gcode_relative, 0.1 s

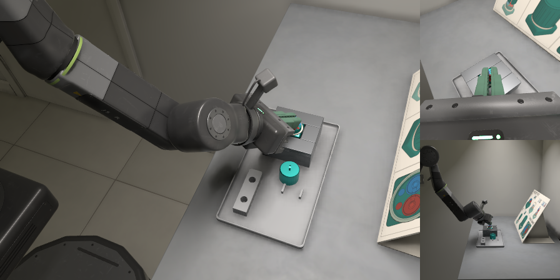R 413 -561 86, 70 -42 -58, -51 -86 0, 4. Camera -68 -671 671, 53 32 -79, 40 -91 -10

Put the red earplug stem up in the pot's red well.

G91 G1 X0.0 Y0.2 Z-0.7 A0.0 B0.0 C0.0 S43.6
